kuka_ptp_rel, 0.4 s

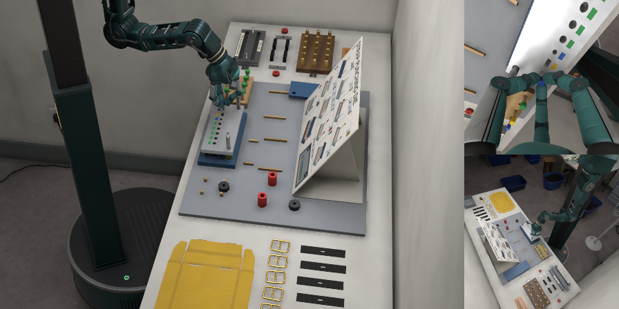R joints 46 -10 120 11 -72 163, 303 -206 100, -1 0 -100, -87 49 0, 7, tips 0 -12 151, 10 6 152, -10 6 151. Torso joints 841. Base. Camera -193 -1729 1358, 24 70 -68, 94 -34 -2

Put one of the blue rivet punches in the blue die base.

GRIP(10.9)
SET_thumb({thumb_x 0.0, thumb_y -12.7, thumb_z 5.6})
SET_index({index_x 12.7, index_y 11.4, index_z 7.6})
SET_middle({middle_x -13.0, middle_y 10.6, middle_z 7.4})
